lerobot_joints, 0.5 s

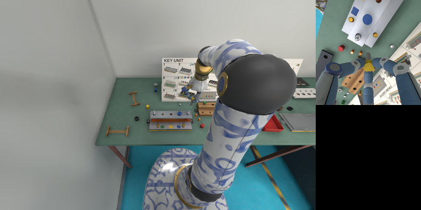R joints -6 11 -14 108 3 62 -11, 456 -47 183, 0 -1 -100, 100 3 0, 15, tips 0 -16 147, 14 8 147, -13 8 146. Torso joints 520. Base. Camera 15 151 687, 61 0 -79, 0 -100 0
{"j1.pos": -6.1, "j2.pos": 10.6, "j3.pos": -14.3, "j4.pos": 107.9, "j5.pos": 2.6, "j6.pos": 61.8, "j7.pos": -10.9, "grip.pos": 11, "thumb_x.pos": 0.0, "thumb_y.pos": -15.8, "thumb_z.pos": 146.5, "index_x.pos": 14.0, "index_y.pos": 8.1, "index_z.pos": 146.8, "middle_x.pos": -13.1, "middle_y.pos": 7.8, "middle_z.pos": 146.0, "t1.pos": 520.2, "forward.pos": 0.0, "left.pos": 0.0, "turn_left.pos": 0.0}

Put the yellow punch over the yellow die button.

{"j1.pos": -16.3, "j2.pos": 4.7, "j3.pos": -7.3, "j4.pos": 114.9, "j5.pos": 0.8, "j6.pos": 60.7, "j7.pos": 6.8, "grip.pos": 0, "thumb_x.pos": 0.0, "thumb_y.pos": -4.9, "thumb_z.pos": 141.6, "index_x.pos": -0.1, "index_y.pos": -1.6, "index_z.pos": 138.9, "middle_x.pos": -0.4, "middle_y.pos": 0.9, "middle_z.pos": 139.2, "t1.pos": 520.2, "forward.pos": 0.0, "left.pos": 0.0, "turn_left.pos": 0.0}
